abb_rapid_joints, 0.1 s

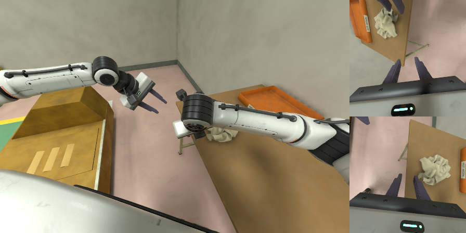R joints 76 10 -84 111 53 -102 63, 438 15 936, 44 -2 -90, 46 -86 24, 41. L joints 87 65 -89 118 77 -55 -71, 511 190 976, 45 -36 -82, -64 50 -58, 49. Torso joints 376. Base. Head 15 48. Camera 146 21 1343, 65 17 -74, 26 -97 0
T_ROB_R: MoveAbsJ [76.3,10.4,-83.6,110.5,52.6,-102.3,63.1], vmax, fine, tool0;
T_ROB_R: g_MoveTo 41.2;
T_ROB_L: MoveAbsJ [87.5,64.6,-89.5,118.4,77.3,-55.2,-70.8], vmax, fine, tool0;
T_ROB_L: g_MoveTo 48.9;
Set_torso [375.6];
Set_base [0.0,0.0,0.0];
Set_head [15.0,47.9];

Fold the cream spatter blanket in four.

T_ROB_R: MoveAbsJ [76.4,10.2,-83.6,110.4,52.7,-102.4,63.1], vmax, fine, tool0;
T_ROB_L: MoveAbsJ [87.4,64.7,-89.5,118.5,77.2,-55.1,-70.8], vmax, fine, tool0;
Set_base [3.5,0.1,-5.2];
Set_head [14.9,47.9];
